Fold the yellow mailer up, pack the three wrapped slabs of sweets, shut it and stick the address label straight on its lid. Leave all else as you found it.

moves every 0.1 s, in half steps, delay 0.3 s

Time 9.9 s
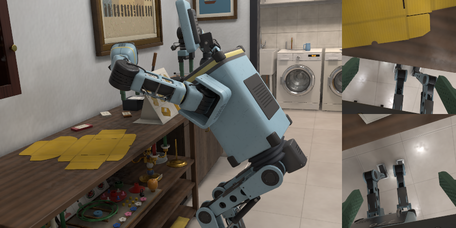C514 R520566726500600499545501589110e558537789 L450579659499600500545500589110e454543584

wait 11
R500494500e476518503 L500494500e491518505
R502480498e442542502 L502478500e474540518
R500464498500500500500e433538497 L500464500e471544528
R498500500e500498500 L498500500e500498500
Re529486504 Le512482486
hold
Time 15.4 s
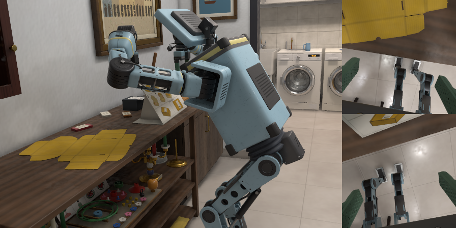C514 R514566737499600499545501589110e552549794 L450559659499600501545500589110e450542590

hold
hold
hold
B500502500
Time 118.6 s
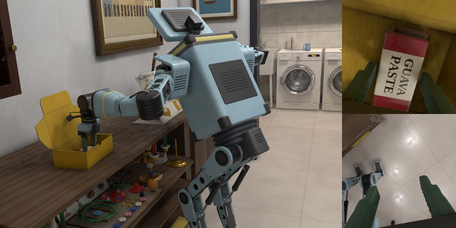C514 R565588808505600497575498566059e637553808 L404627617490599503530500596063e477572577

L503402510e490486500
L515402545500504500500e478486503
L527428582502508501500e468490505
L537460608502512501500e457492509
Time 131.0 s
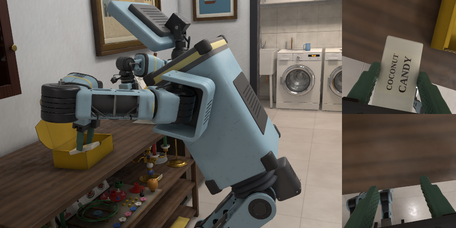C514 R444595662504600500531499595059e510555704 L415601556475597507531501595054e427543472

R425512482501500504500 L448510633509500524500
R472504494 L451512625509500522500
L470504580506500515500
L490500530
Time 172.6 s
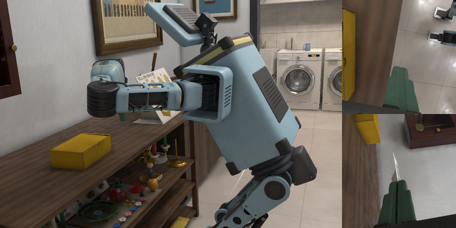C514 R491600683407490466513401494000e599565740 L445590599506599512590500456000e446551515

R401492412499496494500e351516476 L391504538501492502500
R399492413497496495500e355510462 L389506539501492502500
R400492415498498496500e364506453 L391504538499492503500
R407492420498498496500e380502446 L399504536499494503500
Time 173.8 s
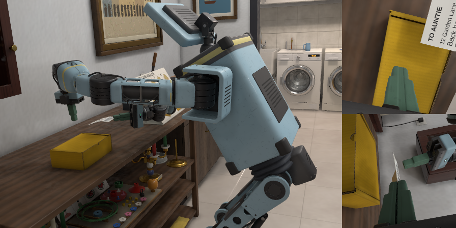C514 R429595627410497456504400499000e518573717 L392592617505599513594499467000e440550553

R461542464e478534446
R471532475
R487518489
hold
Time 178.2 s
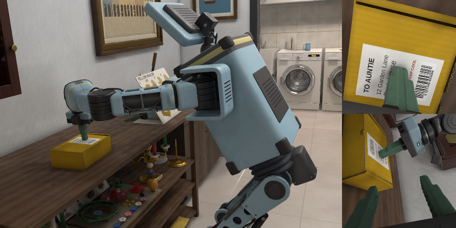C514 R441593640411514457481402507060e528562727 L401614615504599513594501466000e440561542

L518482491
L537476485e502484465
L543492484
L536514487
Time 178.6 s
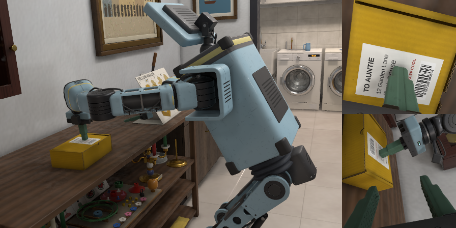C514 R440594640411514457481402507060e527562727 L403612614505599513594500466000e440561541

L520526494
L506526499
L500518500
hold
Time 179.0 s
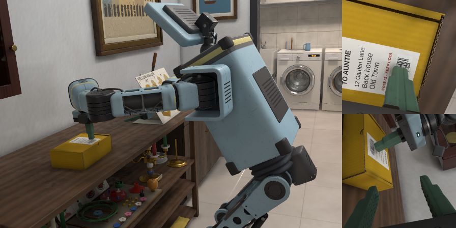C514 R441593640411514457481402507060e527562727 L410613612504599513594501466000e440560535

L500516500
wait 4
R496502502
hold
hold
hold
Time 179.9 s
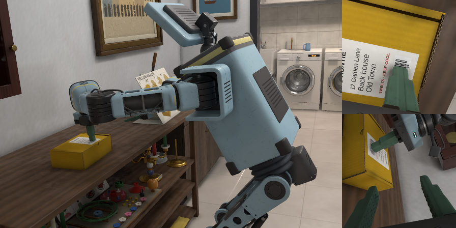C514 R441593640411514457481402507060e527562727 L410614612504599513594501466000e440561534

L500502500
L499484498499500498521
L497446495
L493416483500500500532
L483428452e505464468
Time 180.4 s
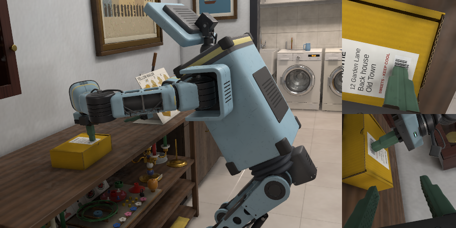C514 R440594640411514457481402507060e528563727 L410614612504599513594500466000e440561534

L472454422500500500519e510476447
L465472405e514486438
L466476403502500499518e517492439
L466478403e519494442
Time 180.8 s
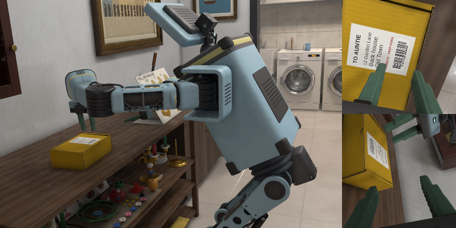C514 R440594640411514457481402507060e528563727 L408600605504599513594500466045e441556531

L467480409e517494452
L480490442
L492496481
hold
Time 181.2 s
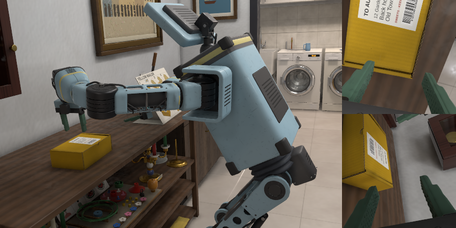C514 R440594640411514457481402507060e528563727 L400594583504599514594501466070e445553518

hold
hold
hold
hold
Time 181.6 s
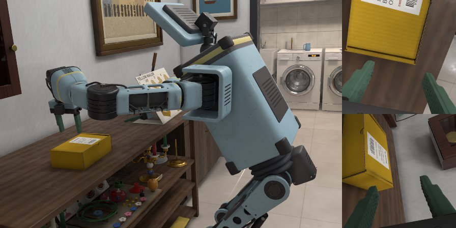C514 R440594640411514457481402507060e528563727 L398593579504599513594500466070e446553514

hold
hold
hold
hold
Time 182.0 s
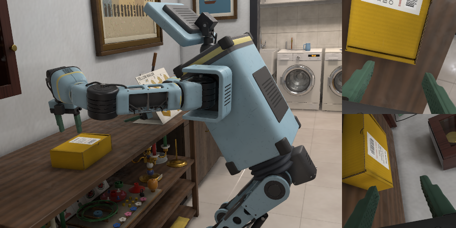C514 R440594640411514457481402507060e528562727 L398593579504599513594500466070e446553514

hold
hold
hold
hold
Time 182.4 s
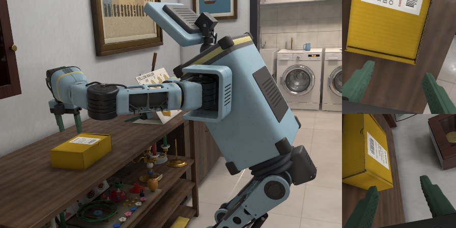C514 R440594640411514457481402507060e528562727 L398593579504599513594500466070e446553514

done
